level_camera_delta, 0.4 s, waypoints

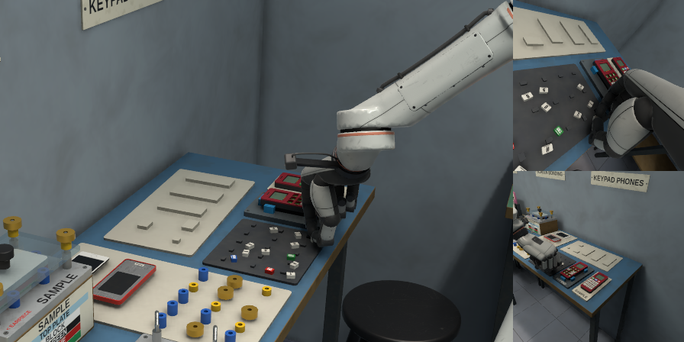R 139 695 1366, -1 100 0, -20 0 98, 0, tips 24 53 155, 26 79 157, 9 61 101, -14 57 90, -30 56 81. Base. Camera 705, 2 38 92, 100 -5 0

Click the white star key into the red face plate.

R502461526500479503500t501504498i501496498m500500493r500501494l500502495 B500500500
